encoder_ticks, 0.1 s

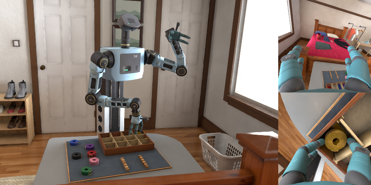R joints -17 6 -34 110 6 -89 103, 250 -36 49, -7 19 -98, 34 -92 -20, 53, tips 18 -6 130, 19 64 131, -19 92 115, -19 -28 131. L joints 58 41 4 140 -108 88 -49, 407 159 711, 80 -59 -13, -56 -80 21, 112, tips 19 66 131, 19 -66 131, -19 -66 131, -19 66 131. Torso joints 761. Base. Camera 1416 -1171 739, -69 68 -24, 69 72 4
1850,2116,1665,3300,2119,1030,3226,53,18,-6,130,19,64,131,-19,92,115,-19,-28,131,2706,2510,2093,3639,821,3054,1488,112,19,66,131,19,-66,131,-19,-66,131,-19,66,131,761,0,0,2048

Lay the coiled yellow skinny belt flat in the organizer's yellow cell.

1850,2116,1665,3300,2120,1031,3225,57,20,-8,130,19,66,130,-19,92,116,-19,-28,131,2706,2510,2093,3639,821,3054,1488,112,19,66,131,19,-66,131,-19,-66,131,-19,66,131,761,0,0,2048
